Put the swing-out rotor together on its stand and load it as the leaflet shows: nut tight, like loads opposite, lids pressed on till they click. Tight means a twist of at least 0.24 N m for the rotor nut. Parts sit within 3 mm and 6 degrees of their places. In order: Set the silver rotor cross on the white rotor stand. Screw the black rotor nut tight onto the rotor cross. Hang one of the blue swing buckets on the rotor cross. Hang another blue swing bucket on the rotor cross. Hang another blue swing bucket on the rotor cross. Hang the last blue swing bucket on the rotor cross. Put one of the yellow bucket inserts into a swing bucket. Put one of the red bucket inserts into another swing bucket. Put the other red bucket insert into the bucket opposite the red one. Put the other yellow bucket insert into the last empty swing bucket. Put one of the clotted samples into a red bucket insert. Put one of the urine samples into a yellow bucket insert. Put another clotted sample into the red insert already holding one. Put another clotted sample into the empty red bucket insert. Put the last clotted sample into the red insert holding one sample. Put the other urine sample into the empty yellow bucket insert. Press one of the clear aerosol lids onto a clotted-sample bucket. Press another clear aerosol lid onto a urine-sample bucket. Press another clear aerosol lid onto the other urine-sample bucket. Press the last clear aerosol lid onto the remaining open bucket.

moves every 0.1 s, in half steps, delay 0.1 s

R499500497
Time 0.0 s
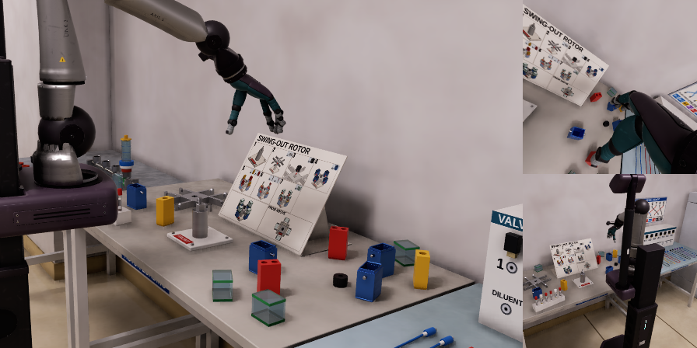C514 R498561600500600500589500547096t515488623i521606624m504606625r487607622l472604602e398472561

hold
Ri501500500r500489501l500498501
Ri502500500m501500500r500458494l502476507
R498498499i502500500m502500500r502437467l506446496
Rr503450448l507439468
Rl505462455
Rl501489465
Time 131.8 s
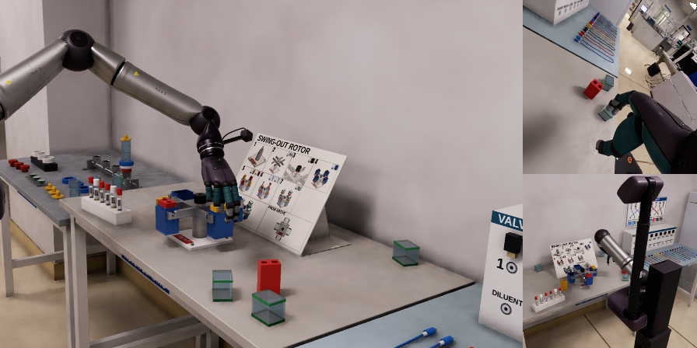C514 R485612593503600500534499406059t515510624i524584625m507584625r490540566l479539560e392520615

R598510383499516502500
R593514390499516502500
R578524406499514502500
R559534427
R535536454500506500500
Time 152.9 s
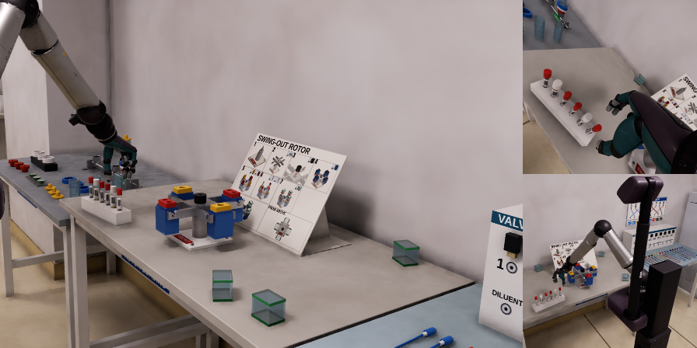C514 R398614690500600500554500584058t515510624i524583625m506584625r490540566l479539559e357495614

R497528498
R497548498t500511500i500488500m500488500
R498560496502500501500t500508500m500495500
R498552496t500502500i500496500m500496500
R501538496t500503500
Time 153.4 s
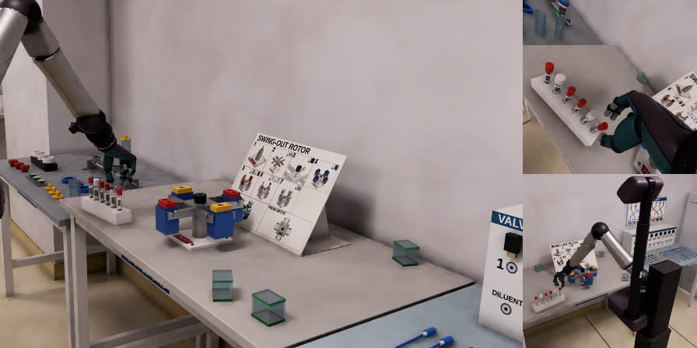C514 R397621690500600500554500584030t515524624i524569626m506570625r490540566l479539559e357499618

R500518497t500503499i500497499m500497499
R500508497t501512497i499493498m500494498r500500498l500500498
Rt500504499i500498499m500498499r500500499l500499500
Rt501508498i499496499m500497499r500500498l500500499
Rt499494502i500504502m500503502r500500501l500500501
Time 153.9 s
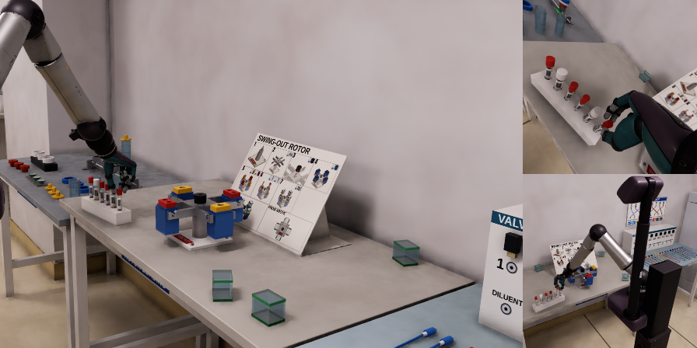C514 R397625690499600500554500584017t516532623i523563624m506564624r490540565l479539559e358502621

hold
Rt499500502i501498501m500497501r500500502
Ri501494500
R500500497t500506500i500493500m500494500
Rt500506500i500494500m500495500
R500502497m500495500
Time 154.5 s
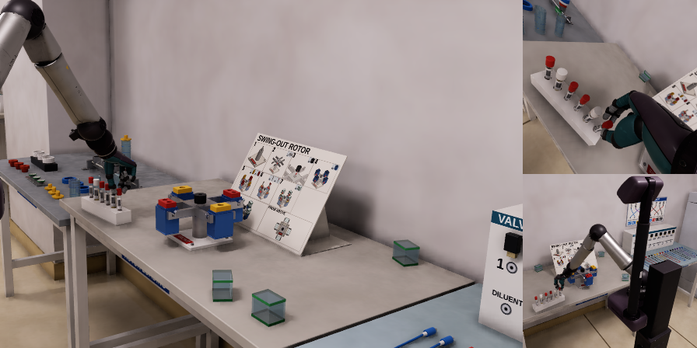C514 R397625690499600500554500584014t515532625i524561626m506561625r490540566l478539559e358502621

R500502497t500504499i500498499m500499499r500500499
R500504497t501508497i499497498m500497498r500500498l500500498
Rt501511496i499496498m500496497r500500497l501500497
Rt500506497i499497499m500496498r500500497
R500490497t500506498r500500497l501501497
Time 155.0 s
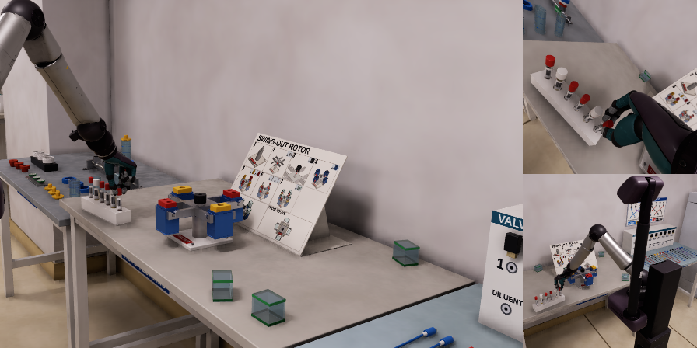C514 R398625690500600500554500584008t515536624i524557625m506560625r490540564l479539558e358502621

R500476497t500507498i499497499r500500497
R500446497t500506498i500498499r500500497l500500498
R502420494r500500497l500500498
R509400485500502500500l500501498
R522396472500506500500r500501498l500501498
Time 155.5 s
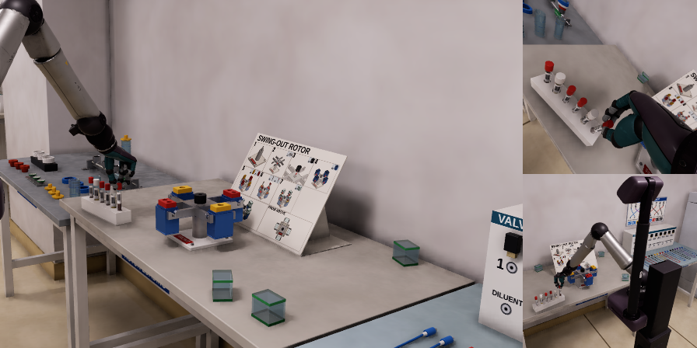C514 R398619690500600500554500584008t515535624i524557625m506560625r490540560l479540554e358498618

R542406449500512500500
R562422427500518500500
R578436409500522500500r500501499l500501499
R588444399500524500500
R592448394500526500500
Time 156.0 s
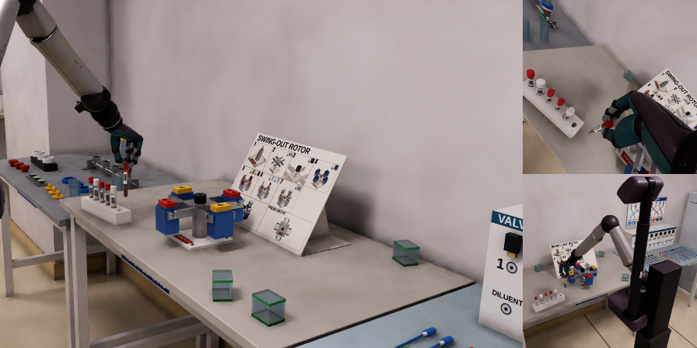C514 R406602681500600500561500580008t515535624i524557625m506560625r490541558l478541552e359488604

R592450394500526500500r499501499
R590452393500526500500
R592452394500526500500
R591456396500526500500
R587464400498524499500
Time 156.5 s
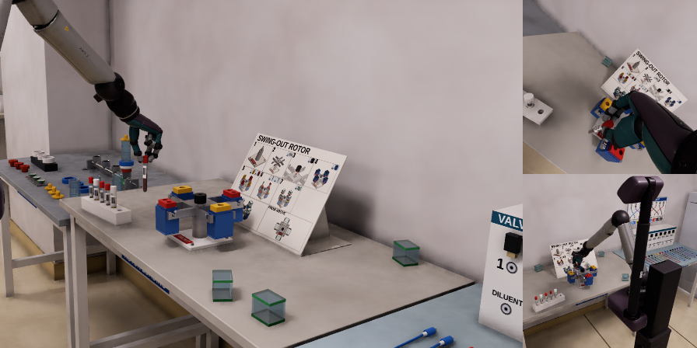C514 R424593660500600501574500568008t515535624i524557625m506560625r490542557l478542551e362482590

R571484418498520499500
R551502438498514499500
R531514460500508500500
R516518479
R506514489500502500500
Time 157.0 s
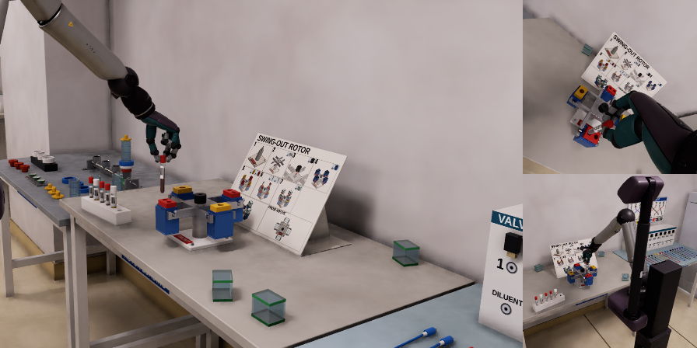C514 R438590646500600500582500558008t515535624i524557625m506560625r490542557l478542551e365480584

hold
hold
R500500497
hold
hold
R498504499502500497500
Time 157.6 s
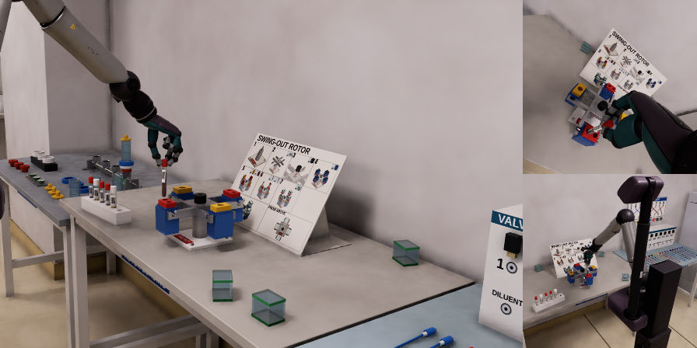C514 R439592645500600500582500557008t515535624i524557625m506560625r490542557l478542551e367481585

R497508500502500494500
R497516500502500494500
R498522499
R498538499
R500556497
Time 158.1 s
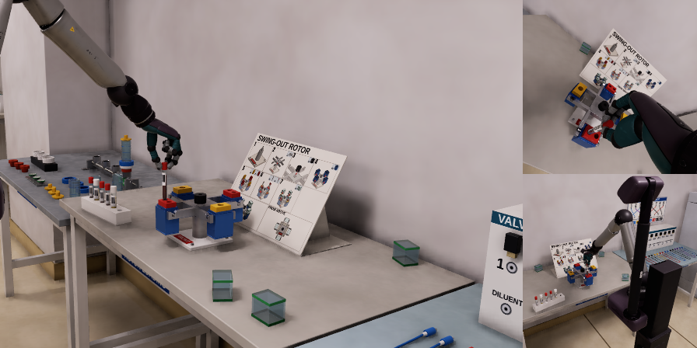C514 R439595645503600501582497557008t515535624i524557625m506560625r490542557l478542551e367482588

R498572499
R498582499
R497578498
R498568496
R498548496
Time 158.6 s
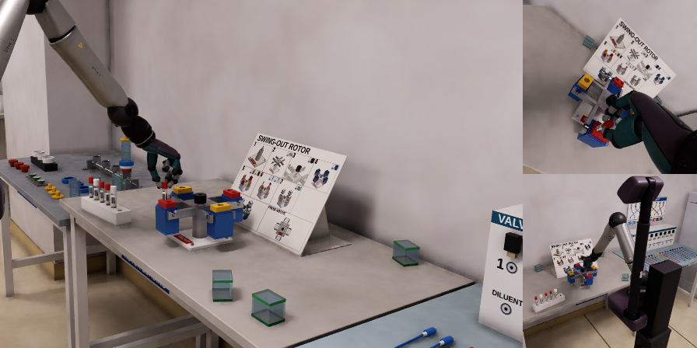C514 R438610645503600501582497557008t515535624i524557625m506560625r490542557l478542551e372488596

R500528497
hold
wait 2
Rt500504499i500499500m500497499
R498498499t500501500m500499500
Rt500499500i500501500m500501500
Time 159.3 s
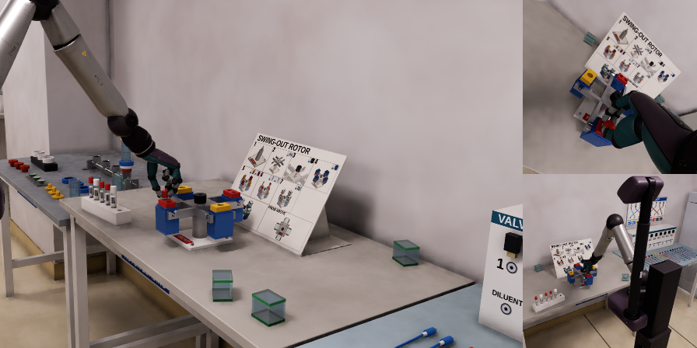C514 R439614645503600501582497557009t515535624i524557625m506560625r490542557l478542551e374490598

R500496497t500497500i500503500m500503500
R500492497t500495500i500506500m500505500
R498484499t500486500i500516500m500514500r500500502l501498502
R492468504m500511500r500498506l501497503
R483452512500498500500r500500505l500498505
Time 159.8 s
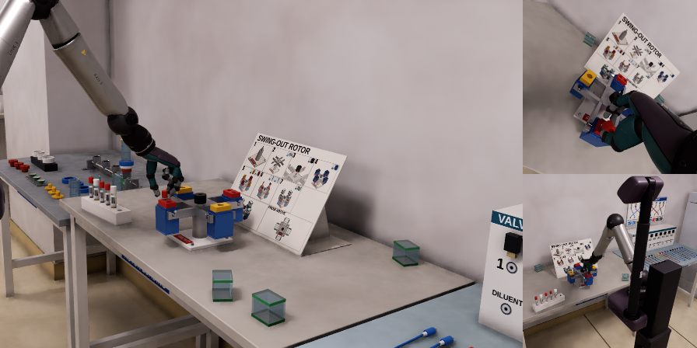C514 R438612645503600501582497557029t515525624i524568625m506570625r490542558l479540552e373490598

R467450533r500500503
R448458554500496500500r500500502l500500503
R428476576500494500500r500500502
R415490591499492502500r500500502l501500502
R407500600499492502500r500500502
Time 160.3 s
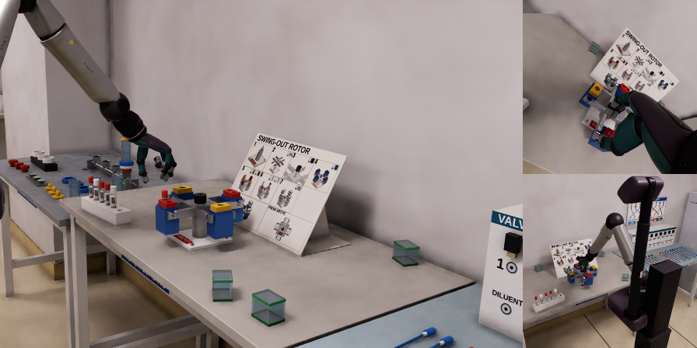C514 R430605654503600501581497559040t515519624i524574625m506574625r490541563l478539557e364486599

R405504603499492502500l501500502
R404506605499492502500
R402506604499492502500r500499501l500500501
R402506604502492501500e429530549
R402506604502492501500
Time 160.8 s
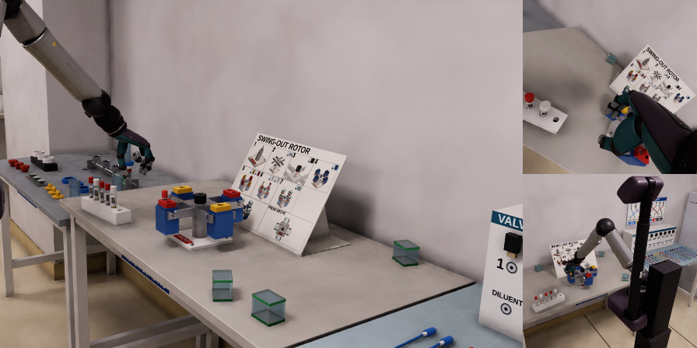C514 R411606675501600500577499563040t515519624i524574625m506574625r490541566l479539560e348491611

R406510599
R413514592499494502500
R430526575499494502500
R448534554
R470534530
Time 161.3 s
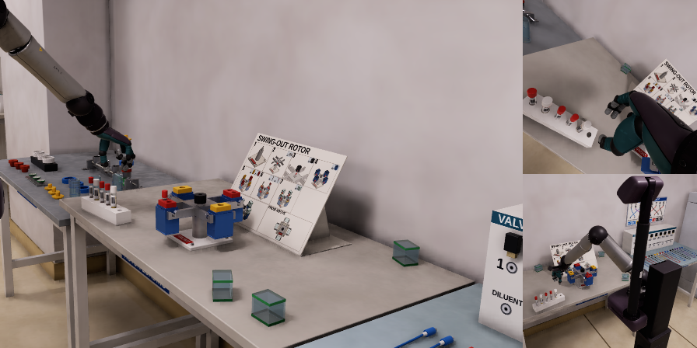C514 R394609694500600500574500567040t515519624i524574625m506574625r490540566l479539560e336498620

R483526515
R494514505
hold
hold
R500500497
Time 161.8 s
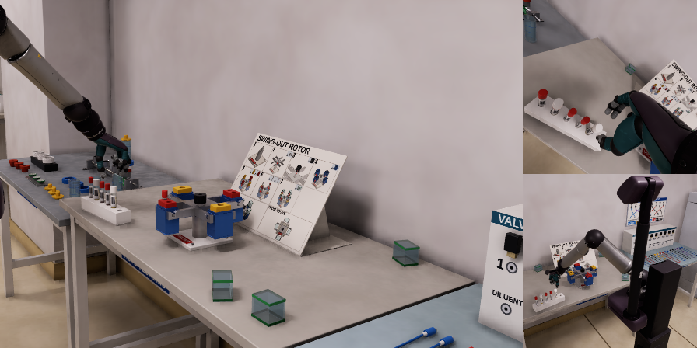C514 R391614697500600500574500567040t515519624i524574625m506574625r490540566l479539560e334502624

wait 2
R501512496t500504500i500496500m500495500
R502528497
R502548497
R501558498t500499500i499501500m500500501
R500552497t501508499i499497500m500496499r500500499l500500499
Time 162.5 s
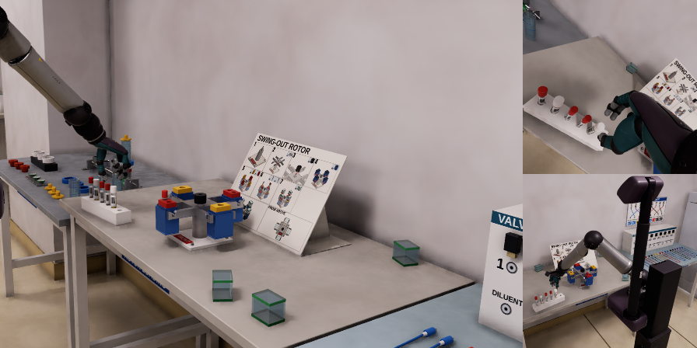C514 R392617697500600500574500567032t515523624i524570625m506569625r490540566l479539560e334504626

R500536497t500502501i500498501m500499500r500500501l501500500
R500520497t501510498i500495499m500494498r500500499l500500499
Rt499498500i501500500m500502500r500500501l500500501
Rt499497500i500501500
Rm500503501
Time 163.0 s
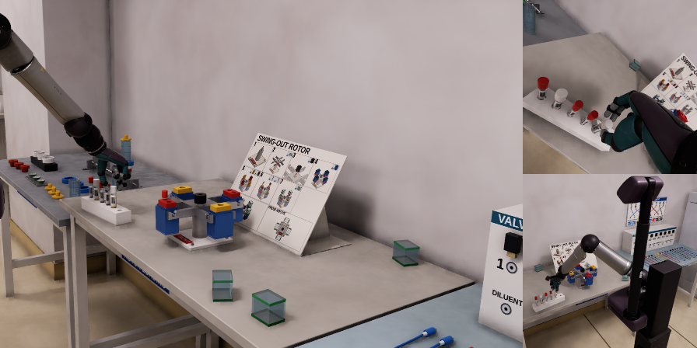C514 R392625697500600500574500567022t516530623i524567625m506566624r490540565l478539559e334509629

R500498497t500498501l501500500
hold
Rt500505500i500495500m500495500
Rt500502500i500499500m500499500
R500500497t500506499i500498499m500497499r500500498l500500499
Rt500504500i500496500m500495500r500500499
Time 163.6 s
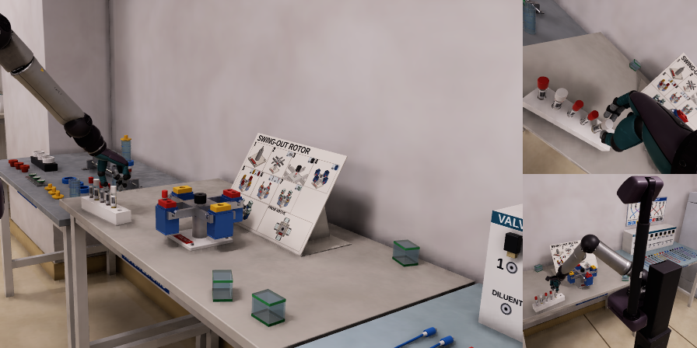C514 R392625697500600500574500567024t515528624i524566625m506566625r490540566l479539560e334509629

R500502497i500497500m500496500
Rt500502501i500497501m500496501r500500501
R500502497t500503500i500496500m500496500l500500501
R500502497t500504500i500496500
R500500497t500503499i500499499m500499499
